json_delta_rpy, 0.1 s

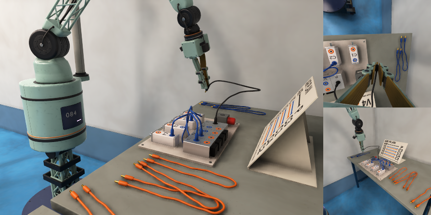R 688 393 989, 19 26 -95, 17 94 30, 11. Base. Camera 1077 -735 1208, -48 83 -29, 87 50 0

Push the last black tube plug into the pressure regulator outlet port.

{"arm": {"position": {"x": 5.5, "y": -4.5, "z": 0.2}, "rotation": {"roll": -1.1, "pitch": -3.9, "yaw": 0.6}, "grip": 0.00}}
